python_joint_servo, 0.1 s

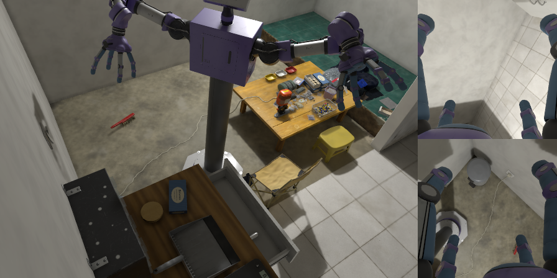R joints 26 102 129 -113 101 -44, 468 -407 502, 43 -2 -90, -56 -79 -26, 165, tips 0 -85 188, 99 1 184, 0 99 184, -99 0 184. L joints 38 112 106 -141 103 -90, 466 696 773, 60 62 -50, 58 -77 -27, 195, tips 0 110 179, 110 0 179, 0 -110 179, -110 0 179. Camera 1441 464 1443, -62 -22 -75, -39 92 5
right.servo_j([0.454, 1.774, 2.256, -1.965, 1.754, -0.771])
right.gripper.move(0.165)
right.move_thumb(0.000, -0.085, 0.188)
right.move_index(0.099, 0.001, 0.184)
right.move_middle(0.000, 0.099, 0.184)
right.move_ring(-0.099, 0.000, 0.184)
left.servo_j([0.670, 1.954, 1.856, -2.468, 1.804, -1.569])
left.gripper.move(0.195)
left.move_thumb(0.000, 0.110, 0.179)
left.move_index(0.110, 0.000, 0.179)
left.move_middle(0.000, -0.110, 0.179)
left.move_ring(-0.110, 0.000, 0.179)

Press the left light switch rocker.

right.gripper.move(0.015)
right.move_thumb(0.000, 0.019, 0.167)
right.move_index(0.039, 0.005, 0.190)
right.move_middle(-0.001, 0.039, 0.190)
right.move_ring(-0.039, 0.003, 0.190)
